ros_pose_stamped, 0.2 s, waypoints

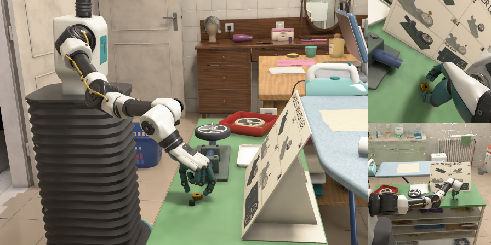R 544 -650 30, 0 0 -100, 98 -17 0, 40, tips 15 19 124, 23 74 125, 7 74 125, -10 40 66, -21 39 60. Base. Camera 717 -1854 588, -16 95 -29, 99 15 -4
pose: {position: {x: 0.5438, y: -0.6499, z: 0.0303}, orientation: {x: -0.766, y: -0.643, z: -0.001, w: 0.002}}
gripper: {position: 0.0398}
thumb: {thumb_x: 0.0152, thumb_y: 0.0194, thumb_z: 0.1241}
index: {index_x: 0.0235, index_y: 0.0742, index_z: 0.1251}
middle: {middle_x: 0.0065, middle_y: 0.0742, middle_z: 0.1251}
ring: {ring_x: -0.0100, ring_y: 0.0399, ring_z: 0.0663}
little: {little_x: -0.0213, little_y: 0.0391, little_z: 0.0597}
base: {forward: 0.0000, left: 0.0000, turn_left: 0.000}

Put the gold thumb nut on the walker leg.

pose: {position: {x: 0.5447, y: -0.6515, z: 0.0176}, orientation: {x: -0.766, y: -0.643, z: 0.000, w: 0.000}}
gripper: {position: 0.0396}
thumb: {thumb_x: 0.0151, thumb_y: 0.0197, thumb_z: 0.1244}
index: {index_x: 0.0234, index_y: 0.0742, index_z: 0.1251}
middle: {middle_x: 0.0065, middle_y: 0.0741, middle_z: 0.1252}
ring: {ring_x: -0.0100, ring_y: 0.0399, ring_z: 0.0664}
little: {little_x: -0.0205, little_y: 0.0387, little_z: 0.0598}
